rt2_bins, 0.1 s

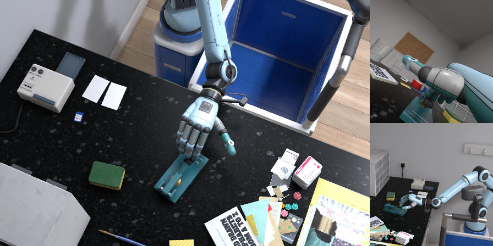R -26 598 64, 0 78 -63, 0 63 78, 0, tips 119 71 90, 25 64 149, 5 65 150, -15 66 145, -31 70 130. Camera -158 1054 1476, 13 -35 -93, -92 -39 2

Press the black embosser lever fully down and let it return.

0 128 130 135 128 128 128 255 128 128 128 128 128 127 128 128 127 128 128 128 128 128 128
